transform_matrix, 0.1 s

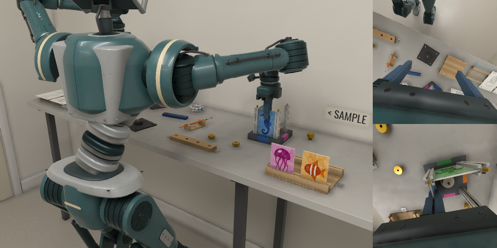R 516 -324 106, 0 -1 -100, 99 -11 0, 2. L 367 255 285, 0 0 -100, 0 100 0, 110. Base. Camera -747 -707 562, 81 47 -35, 50 -87 -1
right matrix: 0.115 0.993 0.001 0.516 0.993 -0.115 -0.005 -0.324 -0.005 0.002 -1.000 0.106; gripper: 0.002
left matrix: -1.000 -0.002 0.001 0.367 -0.002 1.000 0.000 0.255 -0.001 0.000 -1.000 0.285; gripper: 0.110
base: 0.000 0.000 0.000

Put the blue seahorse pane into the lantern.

right matrix: 0.106 0.994 0.006 0.516 0.994 -0.106 -0.012 -0.323 -0.012 0.008 -1.000 0.106; gripper: 0.013
